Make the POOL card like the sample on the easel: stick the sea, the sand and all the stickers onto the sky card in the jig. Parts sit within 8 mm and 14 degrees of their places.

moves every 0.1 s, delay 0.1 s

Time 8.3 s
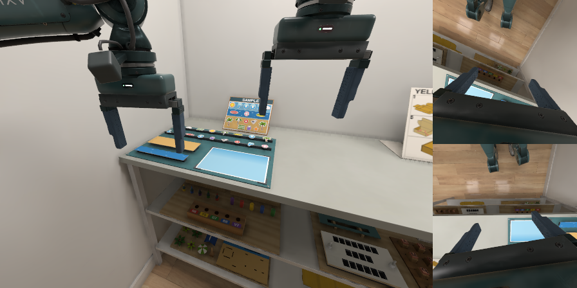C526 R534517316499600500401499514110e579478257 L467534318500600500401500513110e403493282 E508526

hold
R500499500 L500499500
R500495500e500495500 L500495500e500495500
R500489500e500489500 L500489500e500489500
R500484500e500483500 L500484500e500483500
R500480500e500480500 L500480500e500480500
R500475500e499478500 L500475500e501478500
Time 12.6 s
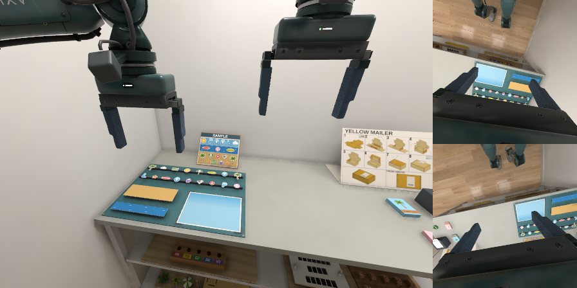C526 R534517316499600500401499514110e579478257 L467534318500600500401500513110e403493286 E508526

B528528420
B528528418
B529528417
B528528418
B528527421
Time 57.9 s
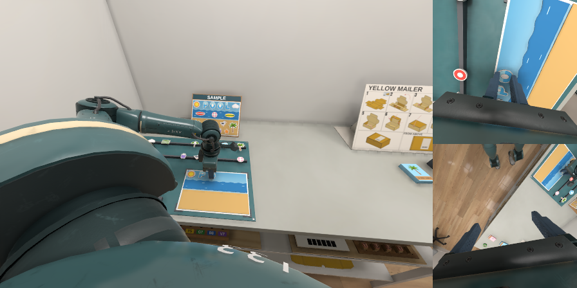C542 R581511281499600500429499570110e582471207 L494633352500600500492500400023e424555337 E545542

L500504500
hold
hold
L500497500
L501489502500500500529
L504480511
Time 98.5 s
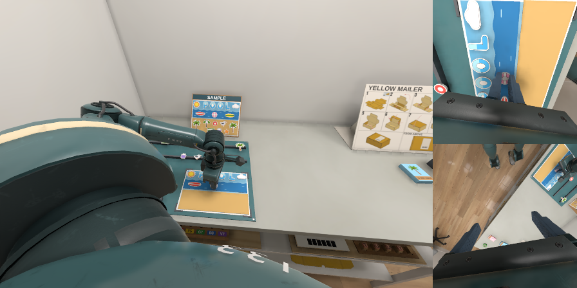C542 R581511281499600500429499570110e582471207 L497633340500600500473500404015e425557337 E545542

L500504500
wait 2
L500497499
L500489501500500500519
L499481512
L497479525500500500500
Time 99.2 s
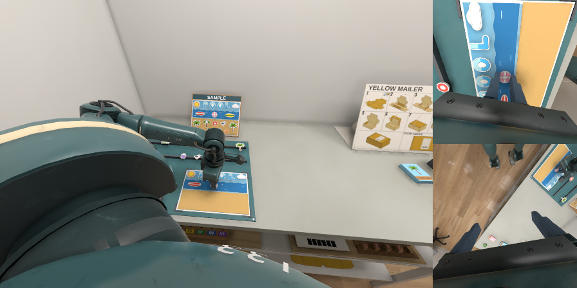C542 R581511281499600500429499570110e582471207 L497628341500600500472500404030e424556337 E545542

L495485539500498500500
L495494548500497500500
L494499553500496500500
L494500554500495500500
L494500554500495500500
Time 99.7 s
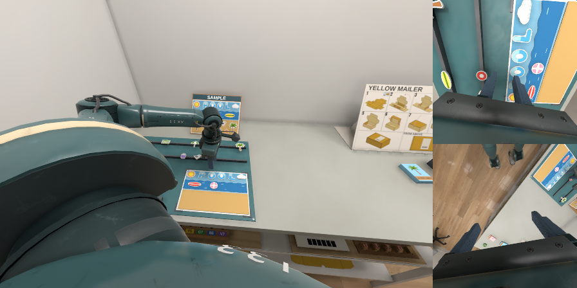C542 R581511281499600500429499570110e582471207 L494624366500600500478500402034e426554339 E545542

L494500553500495500500
L495501551501495500500
L495502548501495500500
L496503538501496500500
L497503528501496500500
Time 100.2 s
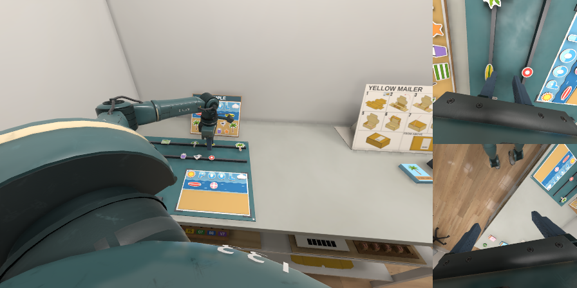C542 R581511281499600500429499570110e582471207 L491625390500600499487499401034e435558342 E545542

L498502517501495501500
L499501510501495501500
L500501504500497500500
hold
hold
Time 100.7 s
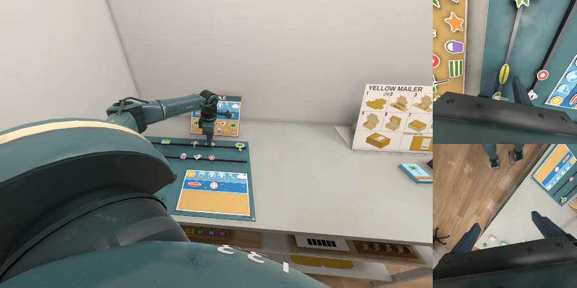C542 R581511281499600500429499570110e582471207 L490626396500600499493499400034e438559343 E545542

hold
L500507502501499500500
L500513504
L500513503500499500500
L500508501
hold
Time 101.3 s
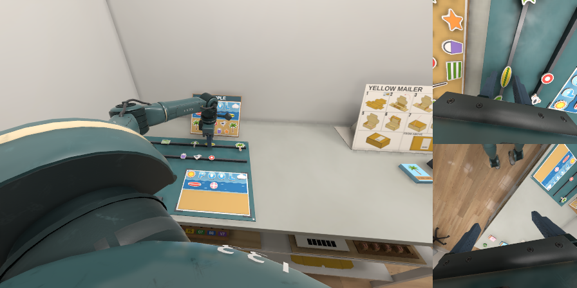C542 R581511281499600500429499570110e582471207 L490630397500600500494500400034e440561343 E545542

hold
L500500500500500500483
hold
hold
hold
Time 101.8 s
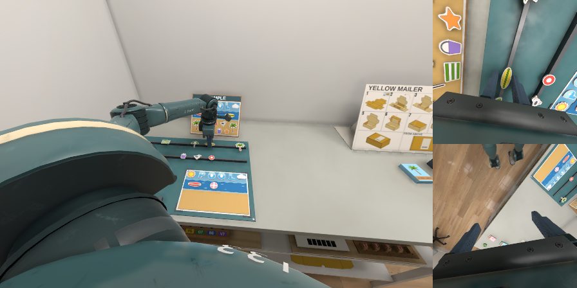C542 R581511281499600500429499570110e582471207 L490631396500600500494500400020e440561343 E545542

L500499502
L500493501
L501486498500500500497
L506485487
L512489473
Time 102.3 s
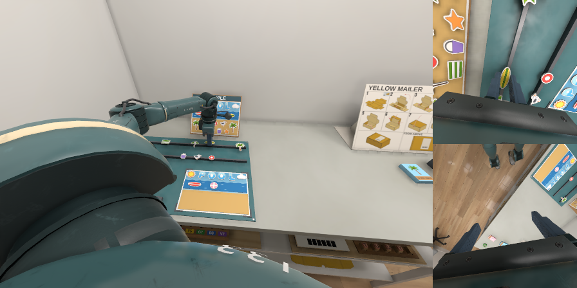C542 R581511281499600500429499570110e582471207 L491627396500600500494500400019e438559343 E545542

L516494462e488493498
L519497456
L520499454
L520500453
L520500453
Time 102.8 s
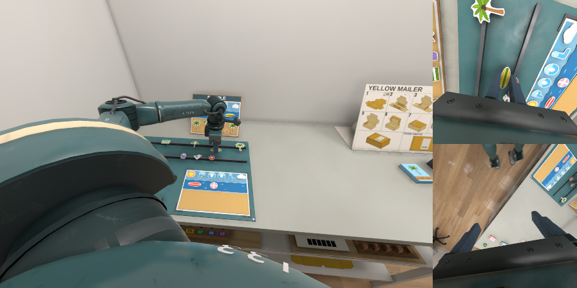C542 R581511281499600500429499570110e582471207 L500624375500600500494500400019e434558341 E545542

L520501453499501500500
L521501453
L521503454
L519507457
L517510461
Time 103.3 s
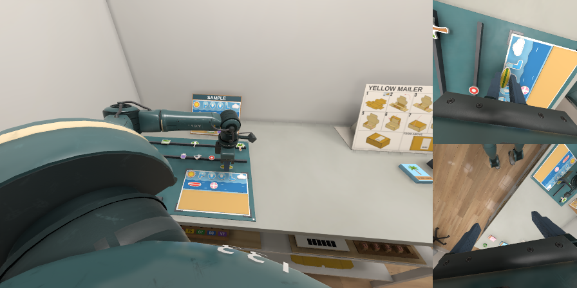C542 R581511281499600500429499570110e582471207 L511625351500600500493500400019e438562341 E545542

L514512469
L510512476500501500500
L505512487
L502511495
L501509500
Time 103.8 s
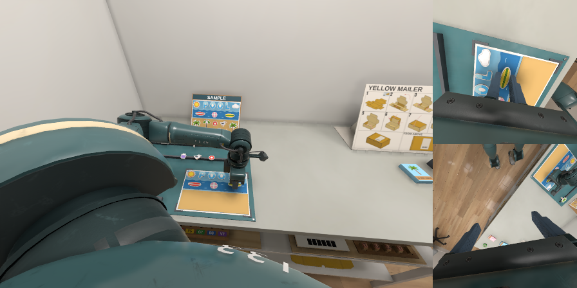C542 R581511281499600500429499570110e582471207 L516631338500600500493500400019e442568341 E545542

L500505501
hold
hold
hold
L500500500500500500504
hold
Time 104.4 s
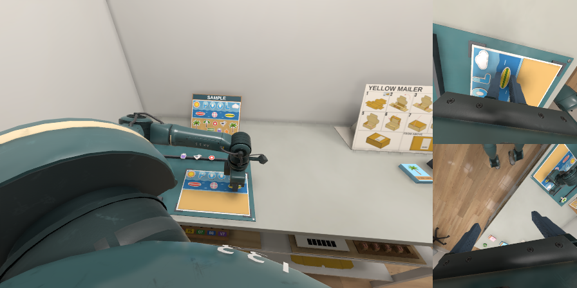C542 R581511281499600500429499570110e582471207 L516633338500600500492500400019e442568341 E545542

hold
hold
L500497500
L500491500
L500490500500500500490
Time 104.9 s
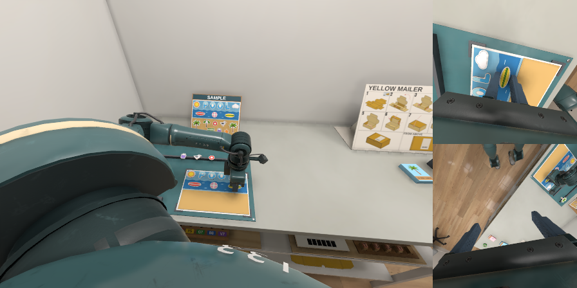C542 R581511281499600500429499570110e582471207 L516632338500600500492500400023e442567341 E545542

L500494500
hold
hold
L500503500
L500507500
